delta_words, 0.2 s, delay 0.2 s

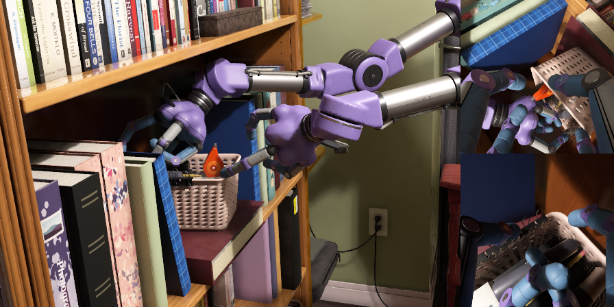R -212 401 1263, -61 64 -46, -16 48 87, 18, tips 0 -45 178, 70 0 179, 0 -8 163, 26 0 114. L 42 369 1264, -53 40 74, 44 88 -16, 50, tips 0 35 179, 35 0 179, 0 -35 179, -108 1 180. Camera 1426, -2 28 96, 100 7 0

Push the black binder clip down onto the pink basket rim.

R right 2 up 3 near 1 tipaway 3 tipright 1 close 4t500503503i499500500m500500500r500500500 L down 1 near 1 tipright 1 close 1t500500500i500500500m500500500r496503497
